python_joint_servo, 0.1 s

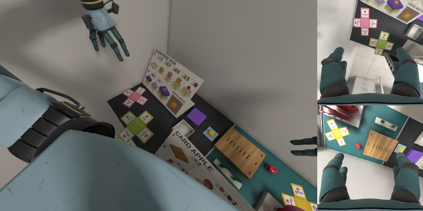R joints 85 83 -73 115 95 -101 -58, 400 -372 308, 0 0 -100, 0 100 0, 112, tips 19 -66 131, 19 66 131, -19 66 131, -19 -66 131. L joints 11 123 1 106 -56 93 -76, 372 414 426, 0 0 -100, 0 -100 0, 112, tips 19 66 131, 19 -66 131, -19 -66 131, -19 66 131. Torso joints 780. Base. Camera 114 34 664, 46 28 -84, 52 -86 0
right.servo_j([1.485, 1.451, -1.276, 2.005, 1.651, -1.766, -1.010])
right.gripper.move(0.112)
right.move_thumb(0.019, -0.066, 0.131)
right.move_index(0.019, 0.066, 0.131)
right.move_middle(-0.019, 0.066, 0.131)
right.move_ring(-0.019, -0.066, 0.131)
left.servo_j([0.197, 2.140, 0.009, 1.857, -0.970, 1.615, -1.326])
left.gripper.move(0.112)
left.move_thumb(0.019, 0.066, 0.131)
left.move_index(0.019, -0.066, 0.131)
left.move_middle(-0.019, -0.066, 0.131)
left.move_ring(-0.019, 0.066, 0.131)
torso.move(0.780)
base.move(0.000, 0.000, 0.000)

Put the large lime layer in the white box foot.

right.servo_j([1.486, 1.455, -1.275, 2.011, 1.652, -1.765, -1.008])
left.servo_j([0.204, 2.139, 0.004, 1.860, -0.971, 1.617, -1.326])
base.move(0.015, -0.010, 0.053)
